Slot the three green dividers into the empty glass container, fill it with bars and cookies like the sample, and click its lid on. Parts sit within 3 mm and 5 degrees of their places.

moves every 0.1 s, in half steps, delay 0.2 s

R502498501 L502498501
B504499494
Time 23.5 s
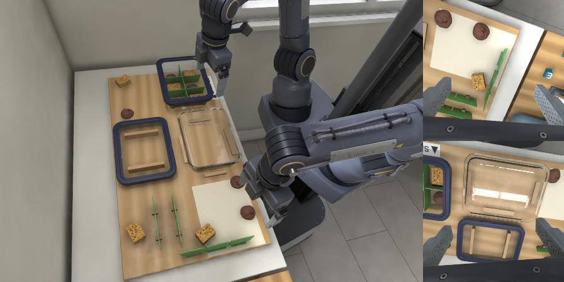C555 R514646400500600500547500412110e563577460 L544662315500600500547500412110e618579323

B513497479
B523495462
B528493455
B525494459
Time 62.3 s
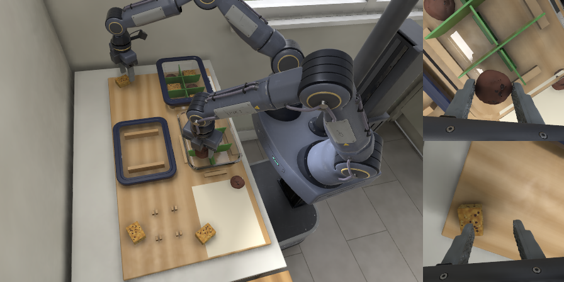C555 R435704462501600499567498426051e510617468 L513699374508599508589497455048e564590346

R490518507
hold
R502498499
hold
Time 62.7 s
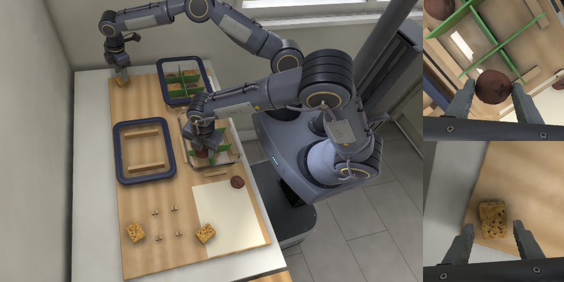C555 R429710466500600500565500424051e505628467 L513699373508599508589497455048e564590346

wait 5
L504514499
L504530499
L503544497
L501550498500498500500
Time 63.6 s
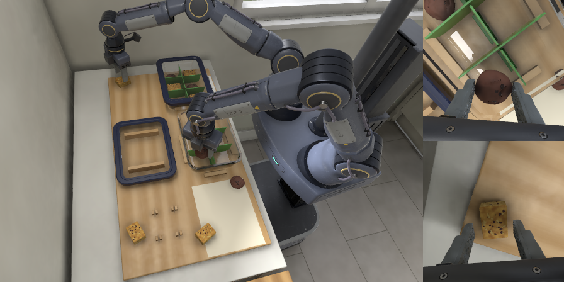C555 R429710466500600500565500424051e505628467 L513701374508599508589497455048e563591346

R504508499 L504552499
R504518499 L502548499
R504526499 L502540499
R504524499 L502528499
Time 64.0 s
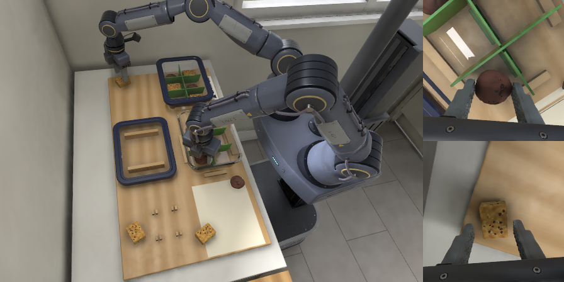C555 R429710466500600500565500424051e505628467 L513710373508599508590496456048e558595348

R504514499 L504516499
hold
hold
R502498499500500500482 L502498499500500500503
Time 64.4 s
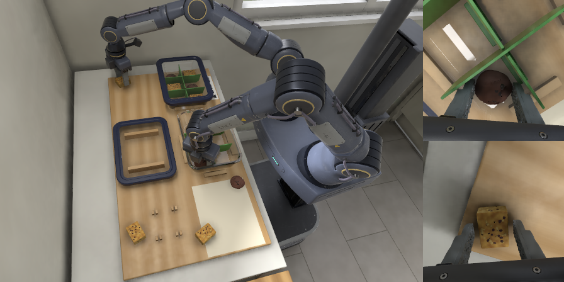C555 R430715466500600500565500424051e504630467 L513717373508599508590496456048e555598349

hold
hold
hold
hold
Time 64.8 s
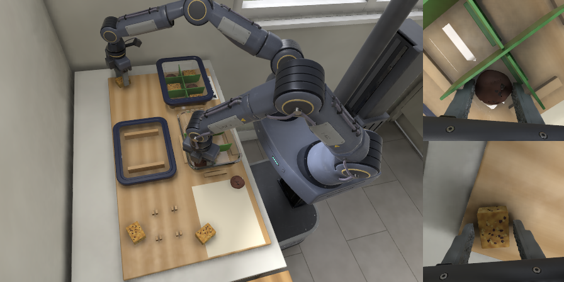C555 R429715466500600500565500424050e504630467 L513717373508599508590496456048e555598349

hold
hold
hold
R502480499500502500500 L501482498
R503458497500504500500 L501464498
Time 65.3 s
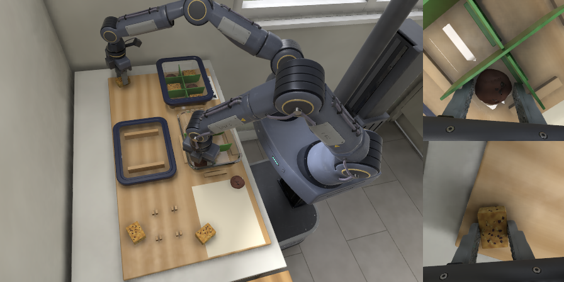C555 R429715466500600500565500424035e504630467 L513717373508599508590496456051e555598349

R507426496500506500500 L502442499
R518406490500510500500 L506430500498500501500
R540406480500512500500 L511416497497496503500
R563420466500512500500 L520406490497490503509
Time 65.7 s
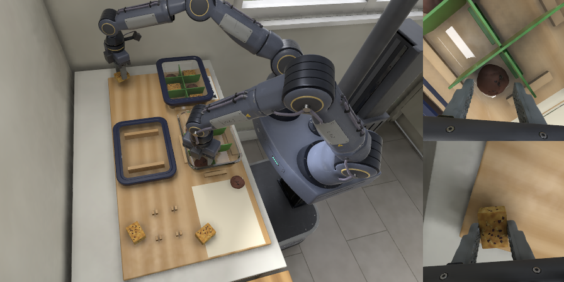C555 R430706466500600500562500422035e505626467 L513709373508599508590497456051e558595348

R586450453500512500500 L543412477497488503500e572450476
R597478446500512500500 L563430466496488501500
R600496443500512500500 L571460466496490501500
R600502443500512500500 L567484467497490503500
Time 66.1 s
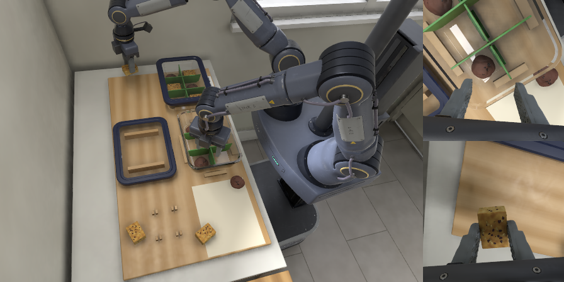C555 R443692458500600500555500417035e515608468 L519691370505600506592498462060e571585345

R604504442499512498500 L571500464497492503500
R604504442499510498500 L575514463497492503500
R602504442500510500500 L573540464496490501500
R602504444500512500500 L564564468494488502500
